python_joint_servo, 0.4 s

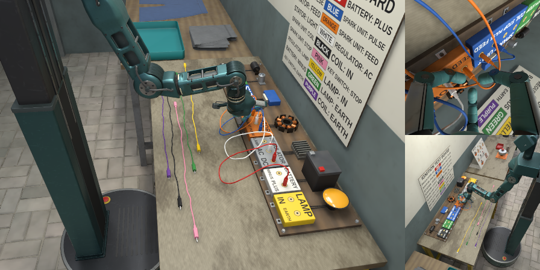R joints 9 16 88 8 -96 -48, 572 28 72, 60 50 -62, 46 42 78, 26, tips 0 -22 137, 18 10 137, -18 10 136. Torso joints 745. Base. Camera 232 -894 755, 13 75 -65, 99 -14 3
arm.servo_j([0.150, 0.281, 1.536, 0.140, -1.673, -0.841])
arm.gripper.move(0.026)
arm.move_thumb(0.000, -0.022, 0.137)
arm.move_index(0.018, 0.010, 0.137)
arm.move_middle(-0.018, 0.010, 0.136)
torso.move(0.745)
base.move(0.000, 0.000, 0.000)

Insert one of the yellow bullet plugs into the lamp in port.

arm.servo_j([0.135, 0.243, 1.792, -0.054, -1.916, -0.999])
arm.gripper.move(0.023)
arm.move_thumb(0.000, -0.020, 0.137)
